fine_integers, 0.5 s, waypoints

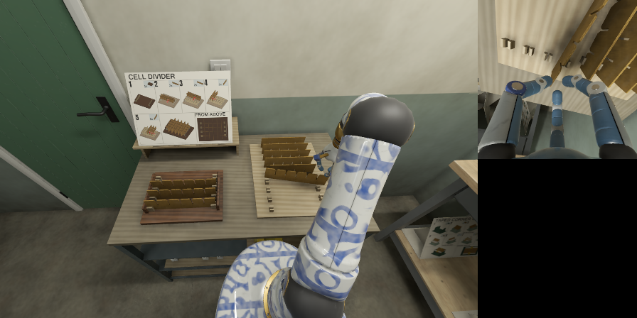R 489 -243 109, -1 0 -100, 98 -21 0, 20, tips 0 -18 147, 15 9 146, -16 9 146. Base. Head -3 49. Camera 18 147 741, 66 -3 -75, -5 -100 0
48950,-24271,10904,-24375,-19773,67,1970,0,-1790,14659,1506,897,14649,-1570,904,14620,0,0,0,-513,8499

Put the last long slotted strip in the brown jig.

48940,-24245,7815,-24480,-19856,48,1988,0,-1848,14671,1456,892,14630,-1499,901,14614,4,2,0,-517,8499
